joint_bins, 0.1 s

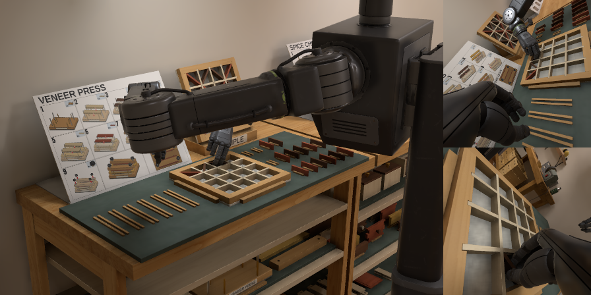R joints 55 38 -69 58 113 -74 -123, 545 -206 36, 24 21 -95, -53 85 5, 2, tips 12 32 105, 17 47 104, 4 46 104, -8 33 56, -18 33 51. L joints 77 48 -89 103 83 -47 -7, 519 109 164, 0 0 -100, -49 87 0, 13, tips 13 -27 105, 20 -52 106, 5 -52 105, -8 -34 56, -18 -33 50. Torso joints 831. Base. Camera -320 1216 705, 48 -80 -35, -86 -51 0

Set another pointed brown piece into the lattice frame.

128 128 128 128 128 128 128 0 128 125 130 128 130 129 128 129 129 128 128 128 128 128 128 128 128 128 128 128 128 128 41 128 128 128 128 128 128 128 128 128 128 128 128 128 128 128 128 128 128 128
